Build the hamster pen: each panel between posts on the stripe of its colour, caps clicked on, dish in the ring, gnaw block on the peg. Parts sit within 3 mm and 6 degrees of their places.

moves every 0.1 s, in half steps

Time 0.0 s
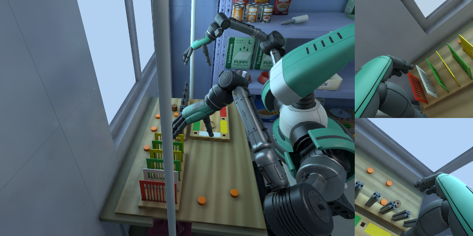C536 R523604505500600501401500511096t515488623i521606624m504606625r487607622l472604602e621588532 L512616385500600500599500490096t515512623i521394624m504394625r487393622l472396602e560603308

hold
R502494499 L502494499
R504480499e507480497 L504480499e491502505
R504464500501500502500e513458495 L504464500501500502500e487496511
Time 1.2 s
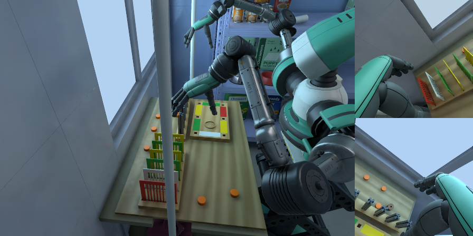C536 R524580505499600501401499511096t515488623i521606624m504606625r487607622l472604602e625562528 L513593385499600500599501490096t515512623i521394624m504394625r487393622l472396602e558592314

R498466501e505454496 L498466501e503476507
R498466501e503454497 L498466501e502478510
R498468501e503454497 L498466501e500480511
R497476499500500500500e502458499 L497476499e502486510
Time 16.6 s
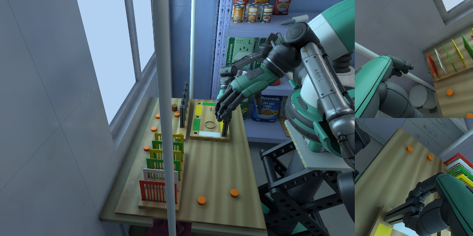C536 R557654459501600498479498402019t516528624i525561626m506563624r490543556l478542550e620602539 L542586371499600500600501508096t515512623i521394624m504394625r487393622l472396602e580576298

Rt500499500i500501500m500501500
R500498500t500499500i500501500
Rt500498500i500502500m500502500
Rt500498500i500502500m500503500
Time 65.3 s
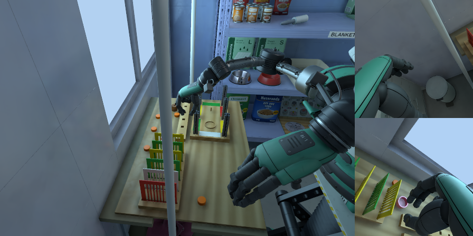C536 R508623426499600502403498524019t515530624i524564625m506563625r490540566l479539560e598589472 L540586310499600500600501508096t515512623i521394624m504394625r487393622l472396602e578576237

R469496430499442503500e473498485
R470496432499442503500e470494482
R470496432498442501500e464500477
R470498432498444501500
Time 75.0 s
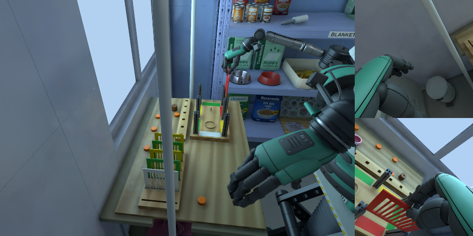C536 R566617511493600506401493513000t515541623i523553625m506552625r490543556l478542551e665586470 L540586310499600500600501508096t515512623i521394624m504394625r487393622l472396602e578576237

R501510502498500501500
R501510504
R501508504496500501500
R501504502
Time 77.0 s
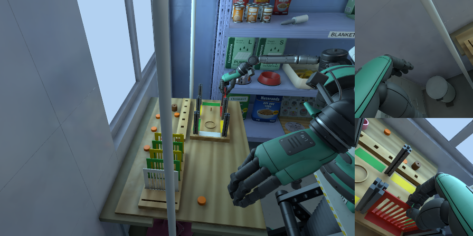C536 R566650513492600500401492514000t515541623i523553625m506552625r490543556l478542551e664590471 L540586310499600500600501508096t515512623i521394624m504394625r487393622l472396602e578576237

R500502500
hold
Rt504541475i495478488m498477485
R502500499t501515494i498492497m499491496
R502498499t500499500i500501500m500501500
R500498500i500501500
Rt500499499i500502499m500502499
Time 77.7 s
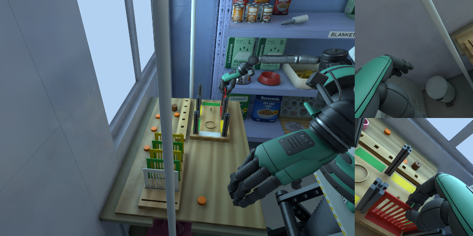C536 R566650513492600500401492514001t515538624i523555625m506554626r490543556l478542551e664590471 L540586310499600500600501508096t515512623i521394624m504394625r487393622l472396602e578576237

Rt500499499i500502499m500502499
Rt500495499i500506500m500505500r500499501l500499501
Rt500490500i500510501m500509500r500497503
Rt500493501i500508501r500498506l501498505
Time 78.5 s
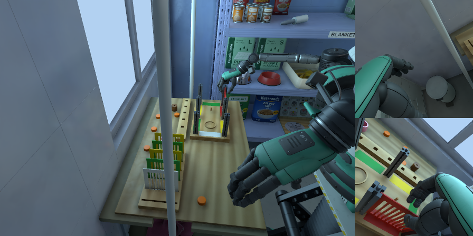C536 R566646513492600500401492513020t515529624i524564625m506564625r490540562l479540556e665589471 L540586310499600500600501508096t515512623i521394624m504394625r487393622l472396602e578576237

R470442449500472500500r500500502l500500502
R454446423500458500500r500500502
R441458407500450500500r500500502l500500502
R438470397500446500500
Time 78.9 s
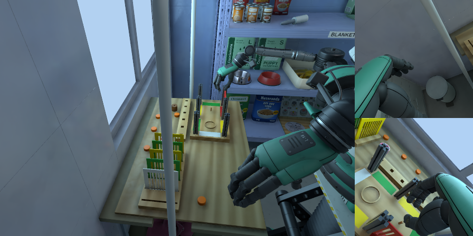C536 R556635498492600498402492485020t515529624i524564625m506564625r490540565l478540558e659590474 L540586310499600500600501508096t515512623i521394624m504394625r487393622l472396602e578576237

R437476395500446500500r500500501
R437480395500450500500l501500501
R436484394500452500500
R436486394500454500500
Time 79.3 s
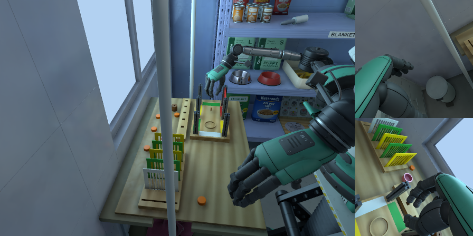C536 R544631478493600497412492452020t515529624i524564625m506564625r490540566l479539559e645590478 L540586310499600500600501508096t515512623i521394624m504394625r487393622l472396602e578576237

R436486394500456500500
R436488394500458500500
R436490394498460501500
R436492394498462501500e398498489
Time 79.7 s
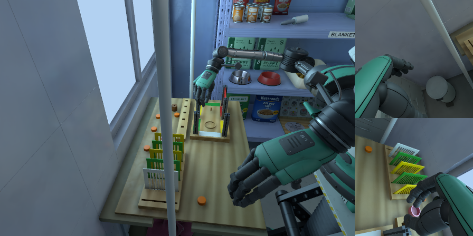C536 R529628455495600495433493426020t515529624i524564625m506564625r490540566l479539560e624591479 L540586310499600500600501508096t515512623i521394624m504394625r487393622l472396602e578576237

R436494394500466500500e399494481
R436494394500468500500e392494470
R436496394500470500500e393496461
R436498394501472502500e399496453
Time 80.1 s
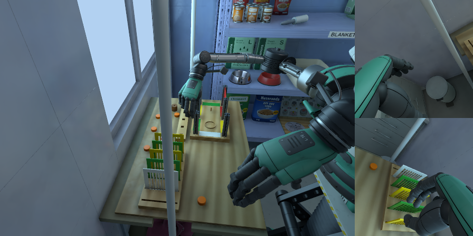C536 R513627429497600493457493410020t515529624i524564625m506564625r490540566l479539560e601589473 L540586310499600500600501508096t515512623i521394624m504394625r487393622l472396602e578576237

R438500393501474502500e402498443
R438504391498476501500e406500433
R438512393498478501500e409504423
R439522395501480502500e417508416
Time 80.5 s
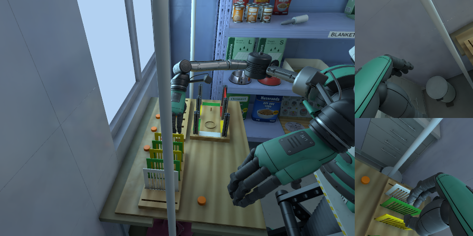C536 R498628406499600493474493404020t515529624i524564625m506564625r490540566l479539560e579589459 L540586310499600500600501508096t515512623i521394624m504394625r487393622l472396602e578576237

R440532399501484502500e422512407
R443550406498488501500e437520406
R452566418498490501500
R467584446501494502500
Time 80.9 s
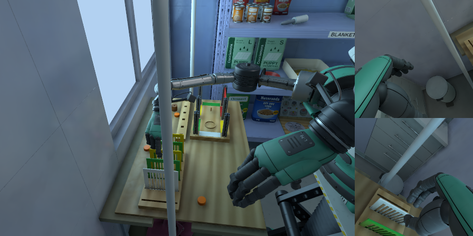C536 R486638386500600492485492401020t515529624i524564625m506564625r490540566l479539560e564593438 L540586310499600500600501508096t515512623i521394624m504394625r487393622l472396602e578576237

R481592473501498502500
R493578492
R497552499
R498526501
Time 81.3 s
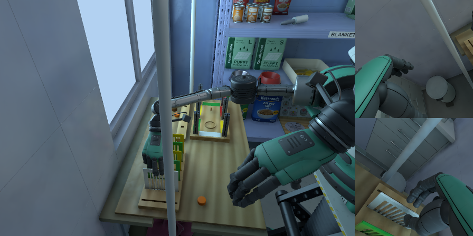C536 R483654382500600493486493401020t515529624i524564625m506564625r490540566l479539560e562601431 L540586310499600500600501508096t515512623i521394624m504394625r487393622l472396602e578576237

hold
hold
hold
R500500504498498501500
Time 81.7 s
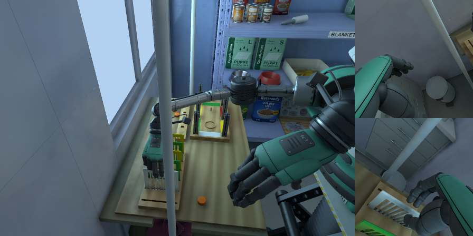C536 R483656382499600493486493401020t515529624i524564625m506564625r490540566l479539560e562602431 L540586310499600500600501508096t515512623i521394624m504394625r487393622l472396602e578576237

R500502506496498501500
hold
hold
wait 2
Rt500502500i500498500m500497500
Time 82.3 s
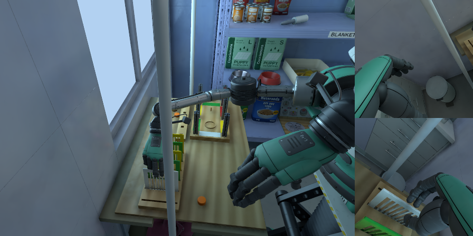C536 R483656383499600491487491401020t515529624i524564625m506564625r490540566l479539560e562602431 L540586310499600500600501508096t515512623i521394624m504394625r487393622l472396602e578576237

Rt500504500i500496500m500495500
Rt500504500m500495500
Rt500504500i500496500m500495500
Rt500504500i500496500m500495500
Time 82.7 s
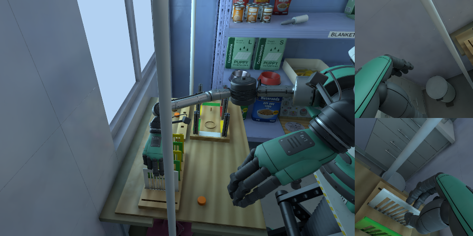C536 R483656383499600491487491401012t515533624i524560625m506559625r490540566l479539560e562602431 L540586310499600500600501508096t515512623i521394624m504394625r487393622l472396602e578576237

Rt500504500i500496500m500495500
Rt500504500i500496500m500495500
Rt500504500i500496500m500496500
Rt500499500i500495500m500500499
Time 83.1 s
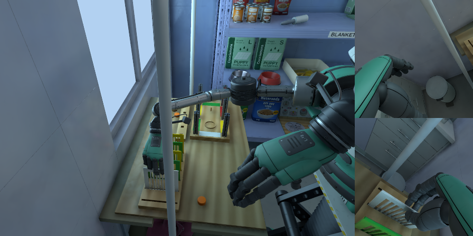C536 R483656383499600491487491401002t515537625i524555625m506553626r490540566l479539560e562602431 L540586310499600500600501508096t515512623i521394624m504394625r487393622l472396602e578576237

Rt500501500m500498499
Rt503523491i497491496m499488494r500500499l500500499
Rt506544474i495482490m498478487r500500497l500500497
R501498502t510554458i493475484m497473480
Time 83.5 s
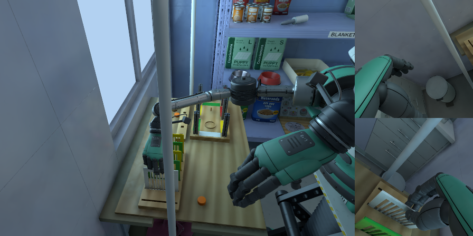C536 R483656383499600491487491401000t515538624i523552625m506552625r490540565l479539559e562602431 L540586310499600500600501508096t515512623i521394624m504394625r487393622l472396602e578576237

R501486502t510552459i494474484r500500497l501500497
R501470502i495473483m497472479r500500497
R503456501i494474484l501501498e499474509
R503446503r500500497l500500498e500468511
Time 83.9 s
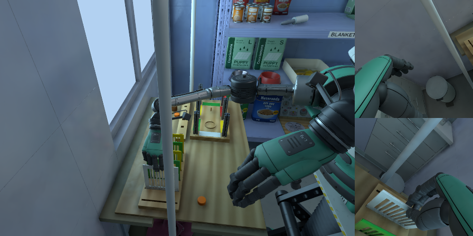C536 R483652383499600491487491401000t515540623i523552625m506552625r490540561l479540555e562599433 L540586310499600500600501508096t515512623i521394624m504394625r487393622l472396602e578576237

R505420507e500462513
R508398510t509550460r500501497l500500498e504456516
R514386520e509450524
R523388532e515452533
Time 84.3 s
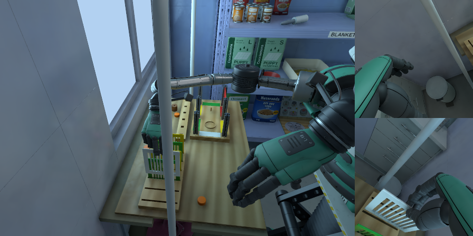C536 R484633384498600491487491401000t515540623i523552625m506552625r490540558l479540553e564590437 L540586310499600500600501508096t515512623i521394624m504394625r487393622l472396602e578576237

R534398551t509550461r500501498l500501499e527458548
R547414568e539464562
R558442585502500499500
R564470596m497471479r499501499l500501499
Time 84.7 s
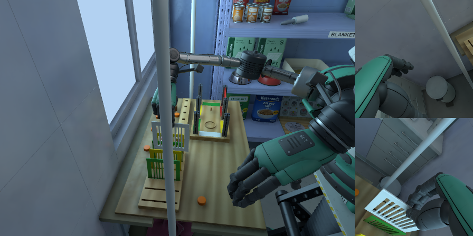C536 R493613396498600491487491401000t515540623i523552625m506552625r490541557l478541552e572583450 L540586310500600500600500508096t515512623i521394624m504394625r487393622l472396602e578576237

R566486601
R569494602
R569498602e575506564
R569500602501500497500e576504555
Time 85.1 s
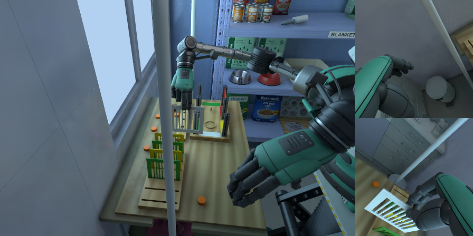C536 R510610420498600492487491401000t515540623i523552625m506552625r490542556l478542551e588584465 L540586310500600500600500508096t515512623i521394624m504394625r487393622l472396602e578576237

R569500604e571506546
R569500604e571508540
R569502602e573508534
R568502601
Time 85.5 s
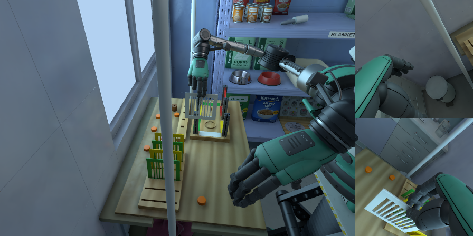C536 R525609442498600492486492401000t515540623i523552625m506552625r490542556l478542551e604586474 L540586310499600500600501508096t515512623i521394624m504394625r487393622l472396602e578576237

R565504599
R561504593502500499500
R544512567
R525516538
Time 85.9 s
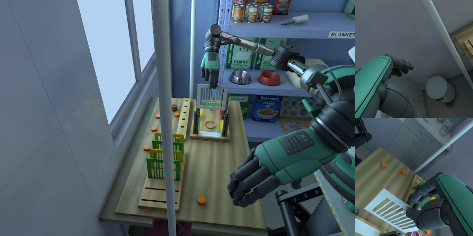C536 R538610459498600493486492401000t515540623i523552625m506552625r490542556l478542551e616587478 L540586310499600500600501508096t515512623i521394624m504394625r487393622l472396602e578576237

R510512515
hold
hold
Rt508550462m497471478r500501500
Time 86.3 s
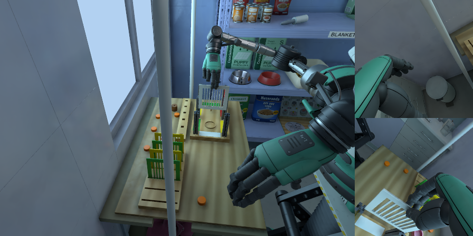C536 R540612462498600493486493401000t515540623i523552625m506552625r490542556l478542551e617588478 L540586310499600500600501508096t515512623i521394624m504394625r487393622l472396602e578576237

hold
hold
R498502501499500498500
R497506499499500496500
R495510498499500496500
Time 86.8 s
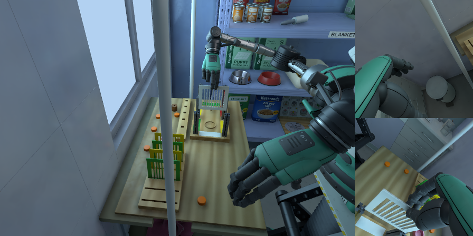C536 R539613462500600492486492401000t515540623i523552625m506552625r490543556l478542551e616588478 L540586310499600500600501508096t515512623i521394624m504394625r487393622l472396602e578576237

R495510498499500496500
R496510500498498494500
R497510499498498494500
R497510499
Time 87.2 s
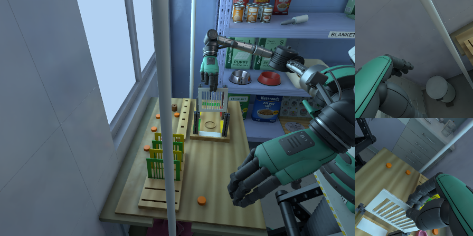C536 R539616462504599491487491401000t515540623i523552625m506552625r490543556l478542551e614588478 L540586310499600500600501508096t515512623i521394624m504394625r487393622l472396602e578576237

R497510499
R500510500
R500508500
R498508501i494474484m497470477
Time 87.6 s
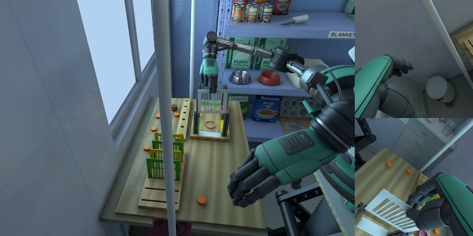C536 R538617462504600491487491401000t515540623i523552625m506552625r490543556l478542551e614589478 L540586310499600500600501508096t515512623i521394624m504394625r487393622l472396602e578576237

R500510500
R504510499501500502500
R506510498501500504500
R504506499500500504500
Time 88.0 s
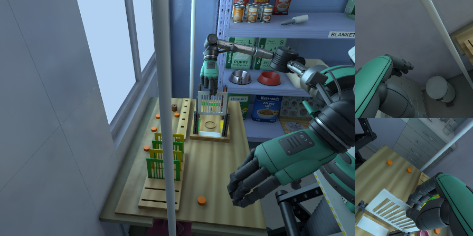C536 R539620462502600491487492401000t515540623i523552625m506552625r490543556l478542551e616589478 L540586310499600500600501508096t515512623i521394624m504394625r487393622l472396602e578576237

hold
hold
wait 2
R504510500501500502500
R506524500500500504500
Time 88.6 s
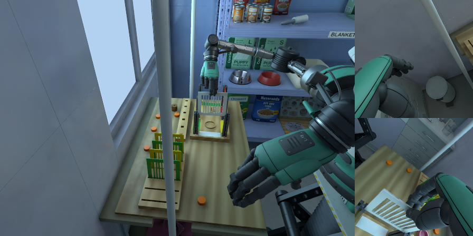C536 R539621462501600491487491401000t515540623i523552625m506552625r490543556l478542551e617590478 L540586310499600500600501508096t515512623i521394624m504394625r487393622l472396602e578576237

R506542500500500504500
R506554498500500504500
R504560499
R502562499
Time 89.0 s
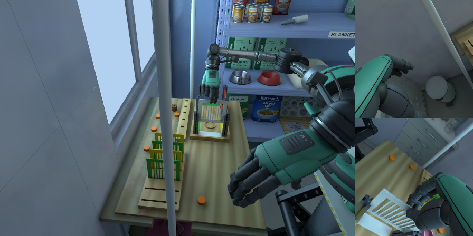C536 R540632461498600491487491401000t515540623i523552625m506552625r490543556l478542551e620591479 L540586310499600500600501508096t515512623i521394624m504394625r487393622l472396602e578576237

R500562500
R500560500t508549463i494475485m497470476
R500552500
R500544500
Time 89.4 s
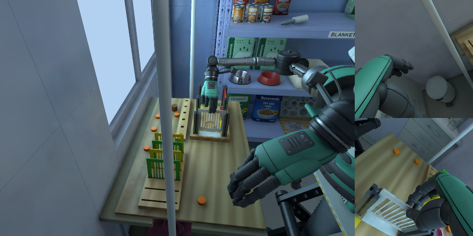C536 R540645462498600491487491401000t515540623i523552625m506552625r490543556l478542551e620594479 L540586310499600500600501508096t515512623i521394624m504394625r487393622l472396602e578576237

R502532499
R502520499
R500510500
hold
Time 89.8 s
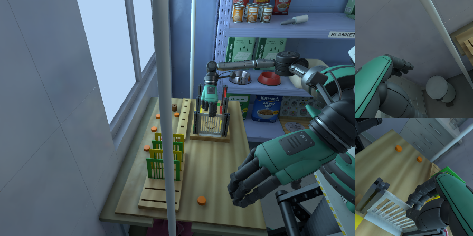C536 R540650462498600491487491401000t515540623i523552625m506552625r490543556l478542551e620594479 L540586310499600500600501508096t515512623i521394624m504394625r487393622l472396602e578576237

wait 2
R500498500t504540476i495481490m498476483
R500496500t501515494i498493497m499491495
Rt500499500i500501500m500501500
Rt500499500
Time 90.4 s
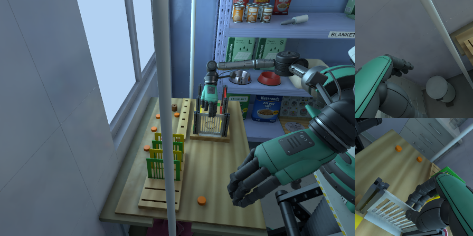C536 R540650462498600491487491401000t515538624i523553625m506552625r490543556l478542551e620594479 L540586310500600500600501508096t515512623i521394624m504394625r487393622l472396602e578576237

Rt500499500i500502500m500502500
Rt500499500i500502500m500502500
R500498500t500496500i500506500m500507500r500499501l500499501
Rt500492500i500508500m500509500r500497503l500500503
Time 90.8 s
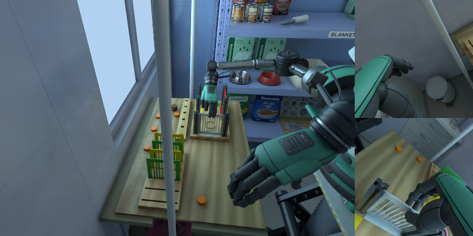C536 R540649462498600491487491401009t515535624i524558625m506558625r490542557l478541552e620594479 L540586310499600500600501508096t515512623i521394624m504394625r487393622l472396602e578576237

Rt500494500r500498506l500499504
Rl501497504
R500494500r500500503l501498505
R500478500r500500502
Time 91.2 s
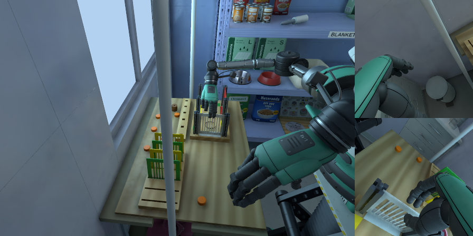C536 R540648462498600491487491401018t515530624i524563625m506564625r490540562l478539557e620594479 L540586310499600500600501508096t515512623i521394624m504394625r487393622l472396602e578576237

R493460492r500500502e494488500
R479442474502500499500r500500502l500500502e484484497
R460436451r500500502
R442448426r500500502
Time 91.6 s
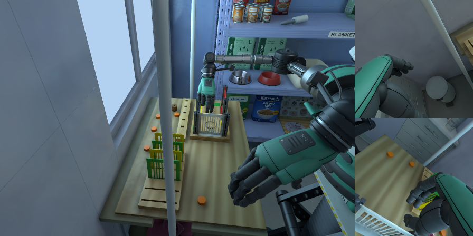C536 R534637454498600492487492401019t515530624i524563625m506564625r490540565l478539560e616592478 L541586310499600500600501508096t515512623i521394624m504394625r487393622l472396602e578576237

R430462411
R425474404i500501500
R425484402e417494467
R425490402e421492461
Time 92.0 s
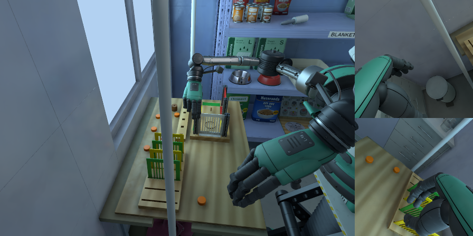C536 R517632434499600492487492401019t515530624i524564625m506564625r490540566l478539560e600591473 L540586310499600500600501508096t515512623i521394624m504394625r487393622l472396602e578576237

R425492402503502501500
R425496402
R422502401500500500500
R425514402e418500424
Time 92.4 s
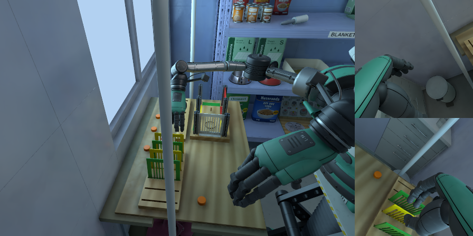C536 R500631413500600493487493401019t515530624i524564625m506564625r490540566l478539560e581591460 L540586310499600500600501508096t515512623i521394624m504394625r487393622l472396602e578576237

R428528405e429502420
R433546414
R446568431
R465586458
